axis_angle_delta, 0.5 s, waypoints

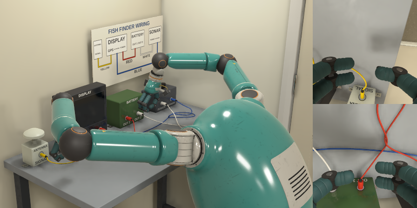R 564 -188 113, 20 11 -97, -10 99 10, 27, tips 0 -23 129, 12 22 130, -12 21 131. L 517 316 98, 20 -18 -96, 2 98 -18, 27, tips 0 22 129, 12 -22 131, -12 -22 131. Base. Camera -684 1293 869, 59 -73 -35, -77 -63 1

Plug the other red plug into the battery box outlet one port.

right position: -3.6 0.0 1.8; rotation: 0.03 0.91 -0.41 0.5; gripper: 2.8; thumb: 0.0 0.0 0.0; index: 0.0 0.1 0.0; middle: 0.0 0.0 0.0
left position: 0.0 0.0 0.0; rotation: -0.25 0.67 0.70 0.3; gripper: 2.7; thumb: 0.0 0.0 0.0; index: 0.0 0.0 0.0; middle: 0.0 0.0 0.0
base: 0.1 0.0 0.0
